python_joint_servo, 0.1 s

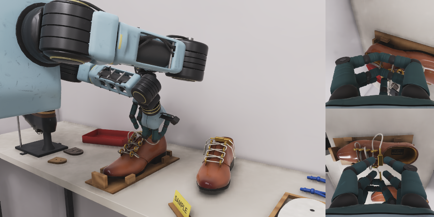R joints 77 22 -85 87 -98 86 -115, 482 -35 156, -3 8 -100, 100 -2 -3, 16, tips 19 -16 131, 19 16 131, -19 14 131, -19 -14 131. L joints 75 -14 -100 70 41 -95 94, 493 -95 133, 58 27 -77, -80 0 -60, 0, tips 19 4 110, 19 -6 111, -19 -6 110, -19 5 109. Torso joints 771. Base. Camera -231 -683 396, 77 61 -18, 62 -79 -2
right.servo_j([1.352, 0.390, -1.482, 1.519, -1.711, 1.503, -2.003])
right.gripper.move(0.016)
right.move_thumb(0.019, -0.016, 0.131)
right.move_index(0.019, 0.016, 0.131)
right.move_middle(-0.019, 0.014, 0.131)
right.move_ring(-0.019, -0.014, 0.131)
left.servo_j([1.303, -0.249, -1.746, 1.224, 0.721, -1.664, 1.642])
left.gripper.move(0.000)
left.move_thumb(0.019, 0.004, 0.110)
left.move_index(0.019, -0.006, 0.111)
left.move_middle(-0.019, -0.006, 0.110)
left.move_ring(-0.019, 0.005, 0.109)
torso.move(0.771)
base.move(0.000, 0.000, 0.000)

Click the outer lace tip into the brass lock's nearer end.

right.servo_j([1.390, 0.370, -1.530, 1.506, -1.675, 1.466, -1.991])
right.gripper.move(0.015)
right.move_index(0.019, 0.015, 0.131)
right.move_middle(-0.019, 0.015, 0.131)
right.move_ring(-0.019, -0.015, 0.131)
left.servo_j([1.302, -0.249, -1.747, 1.223, 0.720, -1.662, 1.643])
left.move_thumb(0.019, -0.005, 0.102)
left.move_index(0.019, 0.009, 0.098)
left.move_middle(-0.019, 0.007, 0.100)
left.move_ring(-0.019, -0.009, 0.099)
torso.move(0.772)
